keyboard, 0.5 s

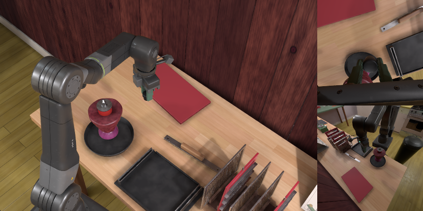R -39 1172 962, 0 100 1, 51 0 -86, 28. Base. Camera 1420, 0 79 61, 100 0 0

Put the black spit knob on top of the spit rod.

> a88 r68 s16 q8 x28
